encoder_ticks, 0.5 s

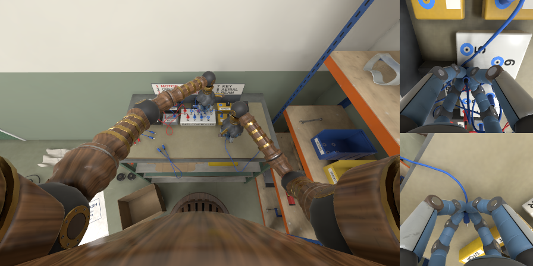R joints 63 28 -89 109 30 -107 39, 560 -197 77, 0 0 -100, 100 -5 0, 9, tips 0 -13 175, 10 0 173, 4 15 176, -16 -4 176. L joints 3 59 -74 53 52 -83 92, 790 -39 84, 4 4 -100, -70 -71 -6, 6, tips 0 13 179, 13 -1 179, 0 -13 179, -13 -1 179. Torso joints 572. Base. Head 0 60. Camera 106 -2 919, 50 0 -87, 0 -100 0
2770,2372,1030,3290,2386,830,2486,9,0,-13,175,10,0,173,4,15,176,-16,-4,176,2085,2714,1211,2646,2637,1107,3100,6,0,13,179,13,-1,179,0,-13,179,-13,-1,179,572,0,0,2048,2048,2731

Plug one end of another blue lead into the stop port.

2662,2349,1051,3230,2355,875,2540,0,0,-11,174,7,0,171,0,5,171,-5,0,171,2086,2714,1211,2650,2637,1105,3102,0,0,-19,155,-33,0,140,0,32,140,31,0,141,572,0,0,2048,2049,2731
